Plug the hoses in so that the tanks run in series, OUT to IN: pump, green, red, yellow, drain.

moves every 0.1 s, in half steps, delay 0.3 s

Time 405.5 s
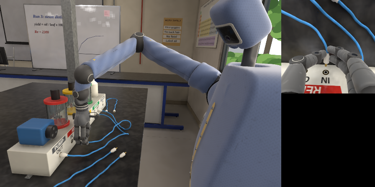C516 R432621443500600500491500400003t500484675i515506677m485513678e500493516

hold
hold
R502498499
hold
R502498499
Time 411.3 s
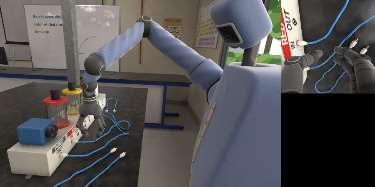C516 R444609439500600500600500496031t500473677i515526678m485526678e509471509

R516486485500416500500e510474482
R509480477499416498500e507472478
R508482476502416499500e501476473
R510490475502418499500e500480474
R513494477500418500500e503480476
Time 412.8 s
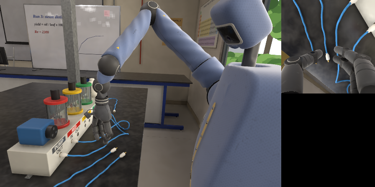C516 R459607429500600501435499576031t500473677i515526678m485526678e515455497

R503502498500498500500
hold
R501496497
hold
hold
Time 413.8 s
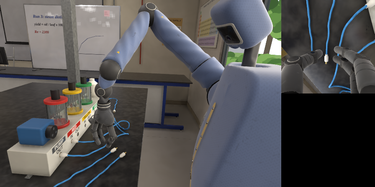C516 R461613429500600500420500560031t500473677i515526678m485526678e513457497

R508504504
R516512513
R522526522e500514519
R525538527e495524525
R524548522e483556547
R517550515501498497500e475570550
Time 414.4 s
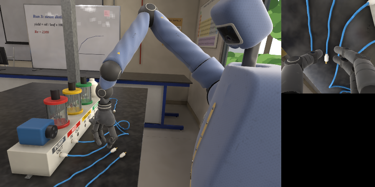C516 R463614430500600500420499560031t500473677i515526678m485526678e513458499

R508542509e477550527
R503528501
R504514495
R504506495
hold
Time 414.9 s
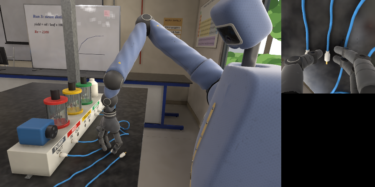C516 R467627436501600500420501560031t500473677i515526678m485526678e509470507

hold
Rt500503500i500496500m500496500
Rt500504500m500495500
Ri500496500
Rt500504500i500496500m500495500
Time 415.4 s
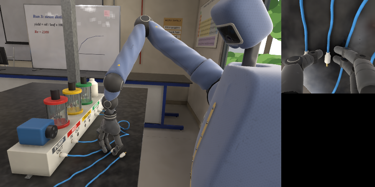C516 R468629436501600500420501560030t500473676i515526678m485525678e507471507

Rt500504500i500496500m500495500
Rt500505500i500496500m500495500
Rt500505500i500496500m500495500
Rt500505500i500496500m500495500
Rt500505500i500496500m500495500
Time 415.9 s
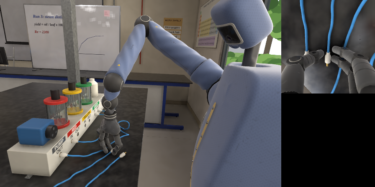C516 R468629436501600500420501560020t500477677i515520678m485519678e507471507

Rt500505500i500496500m500495500
Rt500501500i500496501m500500499
Ri500496500m500500499
Ri500495500
Ri500494500
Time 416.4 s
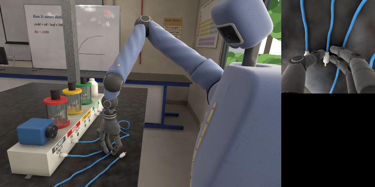C516 R468629436501600500420501560011t500480677i515514678m485514679e507471507

Ri500495500
Ri500494500
Ri500499499
Rt500514495i500491496m500491497
Rt500526488i500482490m500482492
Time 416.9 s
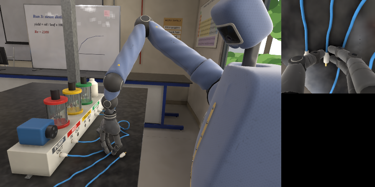C516 R468629436501600500420501560009t500479677i515508678m485515678e507471507

Rt500533482i500475486m500475488
hold
Ri500477487
Rt500530484
hold
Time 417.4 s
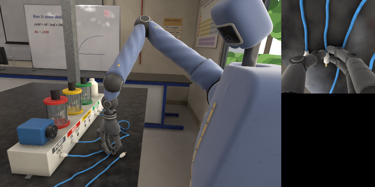C516 R468629436501600500420501560004t500483676i515505677m485513677e507471507

hold
R499482496501502502500
R497458488
R490424466500504500500t500526487i500481490m500480491e524456482
R484398443500508500500t500520491i500485493m500484493e525442465
R477386422500514500500t500516493i500488494m500487495e520440451
R473384408500516500500t500520491i500485493m500484494e512444442
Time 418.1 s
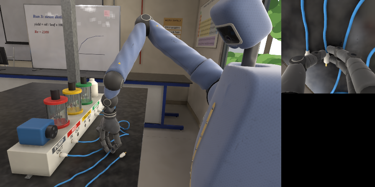C516 R467627436500600500420500560003t500483675i515505677m485513677e509468506

R468384401500516500500t500523489i500483491m500482492e508448435
R466386401500518500500t500526487i500481490m500479491e508454432
R465386403499518498500t500529485i500478488m500477489e508458432
R466382405499518498500t500530483i500477487m500476488
R468378411500518500500
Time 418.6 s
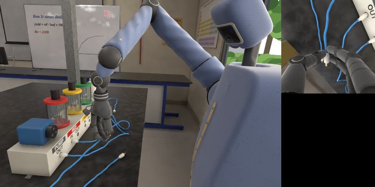C516 R461598417500600501427500569004t500483676i515505677m485513678e514451491

R468376418500518500500t500530484
R467368431500518500500
R469362446500518500500e535456436
R474354467498522501500e546452443
R478350488500526500500
